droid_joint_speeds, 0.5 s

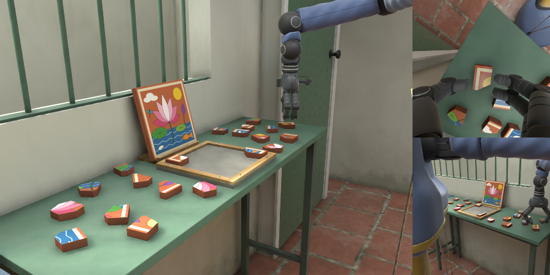R joints 95 111 -109 125 -79 -10 20, 317 -690 843, 1 0 -100, 12 99 0, 44, tips 0 -34 159, 15 33 160, -15 33 160. Torso joints 712. Base. Camera 753 712 1189, -7 -96 -28, -100 8 -2

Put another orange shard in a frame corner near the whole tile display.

[0.00, 0.00, 0.00, 0.00, 0.00, 0.00, 0.01, 0.71, 0.000, 0.000, 0.000, 0.000, 0.000, 0.000, 0.000, 0.000, 0.000, 0.000, 0.000, 0.000, 0.000]
